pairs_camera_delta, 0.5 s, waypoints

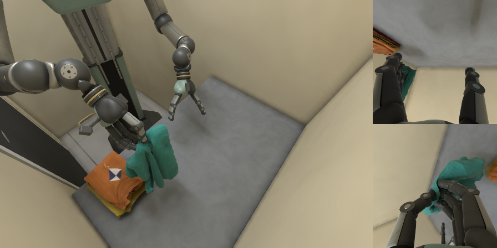R -127 44 502, 64 71 29, -67 33 66, 0, tips 0 -5 144, 23 15 144, 0 12 151, -23 1 144. L 4 -45 779, 10 97 23, 96 -16 24, 126, tips 0 76 145, 23 -74 147, 0 -74 147, -23 -74 147. Base. Camera 785, -2 -57 -82

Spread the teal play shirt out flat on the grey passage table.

R: position x=+0 y=+0 z=+0 thumb thumb_x=+0 thumb_y=+13 thumb_z=-7 index index_x=+0 index_y=+0 index_z=+0 middle middle_x=+0 middle_y=-20 middle_z=-8 ring ring_x=+0 ring_y=-1 ring_z=-1 | L: position x=+0 y=+0 z=+0 rotation rx=-0.1 ry=+0.0 rz=+0.0 thumb thumb_x=+0 thumb_y=+0 thumb_z=+0 index index_x=+0 index_y=+1 index_z=+0 middle middle_x=+0 middle_y=+0 middle_z=+0 ring ring_x=+0 ring_y=+1 ring_z=+0 | base forward=+7 left=-42 turn_left=+12.5
